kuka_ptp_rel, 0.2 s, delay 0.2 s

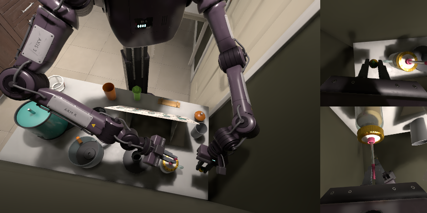R joints 44 48 -79 94 -4 -1 56, 574 -50 974, 58 70 -42, -77 64 0, 7. L joints 53 16 -51 56 -61 -33 -123, 652 60 940, 30 -28 -91, -67 -74 0, 24. Torso joints 860. Base. Camera 610 -202 1606, -40 27 -88, 37 92 11

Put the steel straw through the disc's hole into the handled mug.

R: PTP_REL {A1 -0.73, A2 -0.93, A3 -0.30, A4 -1.86, A5 0.81, A6 1.01, A7 -0.68}
R: GRIP(0.0)
L: PTP_REL {A1 0.00, A2 -0.03, A3 -0.03, A4 -0.09, A5 0.07, A6 0.03, A7 -0.06}
L: GRIP(0.3)
